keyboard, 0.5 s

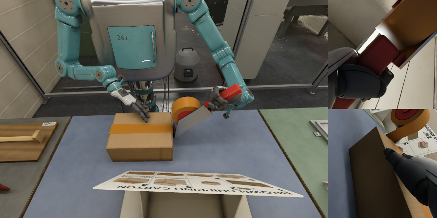R -155 549 496, 9 96 -28, 76 -24 -60, 30, tips 55 104 75, 27 144 96, 4 153 102. L 165 354 347, -27 -22 -94, 76 55 -34, 0, tips 38 -72 97, 20 -36 77, 5 -37 77. Base. Camera 616, -2 71 70, 100 2 0

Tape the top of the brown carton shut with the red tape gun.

R> x14 index -1 -1 0 middle 1 0 0 L> a1 j1
